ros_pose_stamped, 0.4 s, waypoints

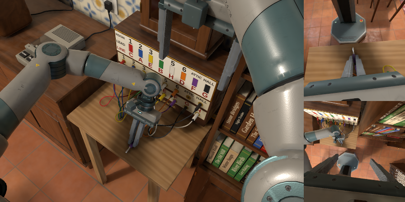R 529 -61 550, 0 0 -100, 6 -100 0, 128. L 531 122 16, -45 -6 -89, -13 99 0, 11. Base. Camera 183 -230 917, 48 37 -79, 64 -77 3
right_pose: {position: {x: 0.5292, y: -0.0608, z: 0.5496}, orientation: {x: 1.000, y: 0.028, z: 0.000, w: 0.002}}
right_gripper: {position: 0.1280}
left_pose: {position: {x: 0.5307, y: 0.1216, z: 0.0162}, orientation: {x: 0.061, y: -0.970, z: 0.014, w: 0.235}}
left_gripper: {position: 0.0111}
base: {forward: 0.0000, left: 0.0000, turn_left: 0.000}

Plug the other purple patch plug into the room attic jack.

right_pose: {position: {x: 0.5291, y: -0.0616, z: 0.5496}, orientation: {x: 1.000, y: 0.028, z: 0.000, w: 0.002}}
left_pose: {position: {x: 0.5064, y: 0.1155, z: 0.0524}, orientation: {x: 0.134, y: -0.968, z: -0.003, w: 0.212}}
left_gripper: {position: 0.0000}
base: {forward: -0.0001, left: 0.0000, turn_left: 0.000}
